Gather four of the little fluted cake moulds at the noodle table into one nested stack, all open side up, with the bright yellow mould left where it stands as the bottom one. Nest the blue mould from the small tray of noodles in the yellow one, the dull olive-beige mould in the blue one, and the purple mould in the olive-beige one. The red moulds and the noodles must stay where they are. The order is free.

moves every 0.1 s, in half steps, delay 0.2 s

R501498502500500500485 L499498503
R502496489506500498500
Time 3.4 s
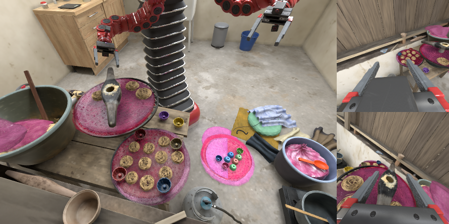C548 R429596409528522406412466466080e449581503 L583563387446540426420504560080e605558480

R506490468514498497500
R513484439525498498500
R520476415533496497500
R525472399535498497500
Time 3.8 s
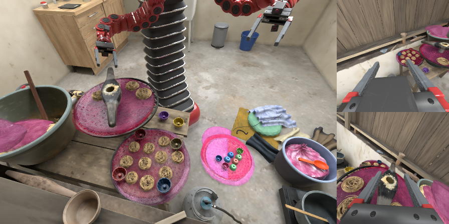C548 R430595402529530409412471462065e446579501 L583563387446540425420504560080e605558480

R526470390535500497500
R531470386532502500500
R535468385530504500500
R537468386526506502500
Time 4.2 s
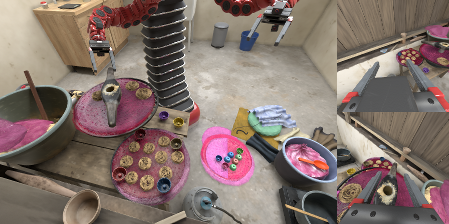C548 R435591385530546416412480457065e434569487 L583563386446540425420504560080e605558480

R540468387523508501500
R542468388522508501500e489442368
R545470390519508500500e503446366
R549470390517506501500
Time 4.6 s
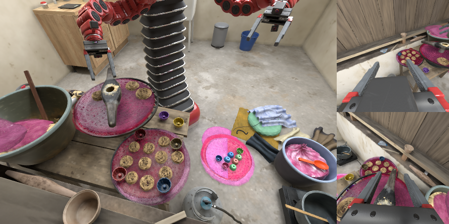C548 R441586365528558423411486457065e428559466 L583563386446540425420504560080e604558480

R554468391515506501500
R558470396513508500500
R564468396511508501500
R567470399510508499500
